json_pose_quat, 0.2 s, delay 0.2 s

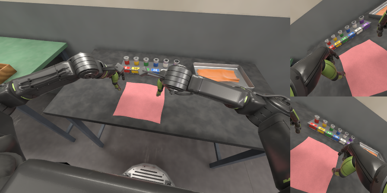R 470 11 131, 7 17 -98, 100 -3 7, 33, tips 15 14 124, 15 80 125, 6 43 74, -10 40 66, -21 39 59. L 475 198 130, 6 -17 -98, -100 2 -6, 33, tips 15 -13 124, 15 -80 125, 7 -44 74, -10 -40 66, -22 -39 59. Base. Head 10 52. Camera 97 15 541, 61 10 -79, 17 -99 0
{"right": {"position": [0.470, 0.011, 0.131], "rotation": [0.035, -0.713, -0.695, -0.087], "gripper": 0.033, "thumb": [0.015, 0.014, 0.124], "index": [0.015, 0.080, 0.125], "middle": [0.006, 0.043, 0.074], "ring": [-0.010, 0.040, 0.066], "little": [-0.021, 0.039, 0.059]}, "left": {"position": [0.475, 0.198, 0.130], "rotation": [0.038, 0.695, -0.713, 0.082], "gripper": 0.033, "thumb": [0.015, -0.013, 0.124], "index": [0.015, -0.080, 0.125], "middle": [0.007, -0.044, 0.074], "ring": [-0.010, -0.040, 0.066], "little": [-0.022, -0.039, 0.059]}, "base": [0.000, 0.000, 0.000], "head": [0.167, 0.908]}

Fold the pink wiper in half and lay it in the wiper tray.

{"right": {"position": [0.470, 0.009, 0.126], "rotation": [0.036, -0.713, -0.695, -0.087], "middle": [0.006, 0.043, 0.075]}, "left": {"position": [0.476, 0.197, 0.125], "rotation": [0.038, 0.695, -0.713, 0.081], "gripper": 0.034, "little": [-0.022, -0.040, 0.059]}}
